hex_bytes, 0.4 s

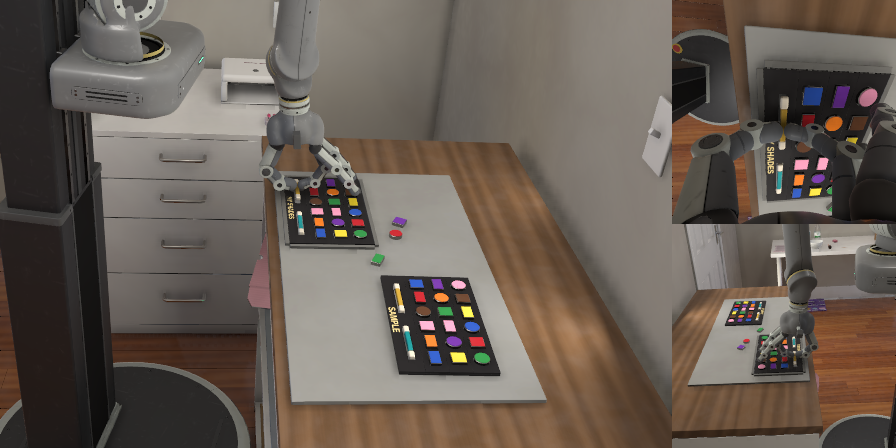R -8 870 1578, 9 100 1, 99 -10 10, 1, tips 0 -14 158, 30 114 165, 0 10 160, -30 114 165. Base. Camera 899, 4 52 86, 100 -8 0

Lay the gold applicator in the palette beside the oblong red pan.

7FD7F784B800800800FFF800800800800800800800800800800800800800800800
